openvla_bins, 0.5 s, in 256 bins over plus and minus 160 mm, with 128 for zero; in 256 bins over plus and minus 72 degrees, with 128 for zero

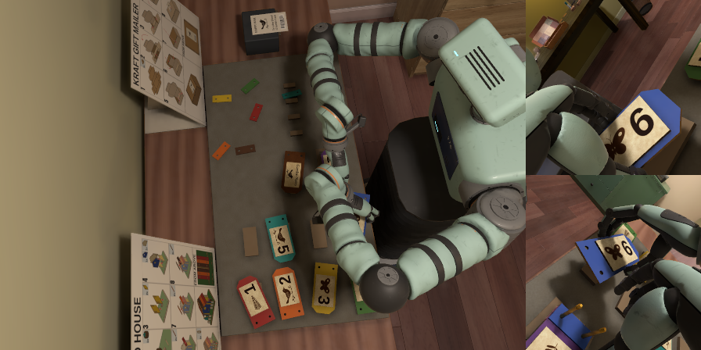R 204 4 1215, 4 34 94, 13 93 -34, 47, tips 13 0 103, 12 81 104, 5 37 61. L 245 110 1188, 7 35 93, -98 -17 13, 56, tips 13 -6 104, 18 -74 105, 3 -74 105. Base. Camera 1248, -5 -35 -93

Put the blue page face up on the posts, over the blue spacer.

95 66 152 132 126 123 152 128 127 128 128 128 128 128 128 128 119 95 136 132 154 196 131 128 128 128 128 128 128 128 128 128 128 128 128
